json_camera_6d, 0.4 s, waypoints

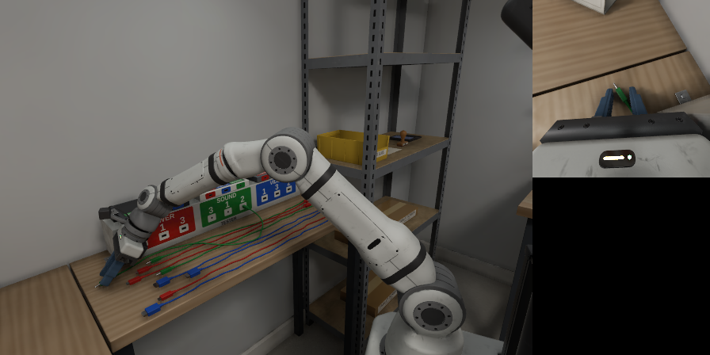R -400 246 787, -56 83 -1, -46 -30 83, 29. Camera 481, -5 -95 -31
{"arm": {"position": [-0.400, 0.246, 0.787], "rotation": [-0.691, -0.467, -0.552, -0.463, -0.301, 0.834], "gripper": 0.029}}

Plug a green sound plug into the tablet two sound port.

{"arm": {"position": [-0.400, 0.250, 0.788], "rotation": [-0.691, -0.467, -0.551, -0.462, -0.301, 0.834], "gripper": 0.000}}
